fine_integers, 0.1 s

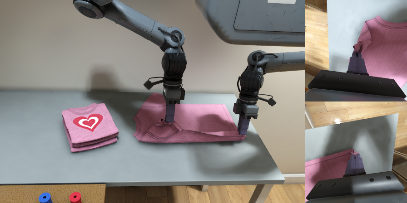R 193 -147 832, -26 0 -97, -97 0 26, 4. L 191 150 896, -26 0 -97, 97 0 -26, 3. Base. Camera -527 294 1476, 81 -9 -57, -6 -100 6
19278,-14719,83209,20827,-20829,-2763,377,19079,15025,89634,-20787,-20862,2730,273,0,0,0

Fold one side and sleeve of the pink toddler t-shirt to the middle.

20007,-14702,83292,20512,-20527,-3203,159,20935,15038,89613,-20963,-19957,3233,128,17,-12,2
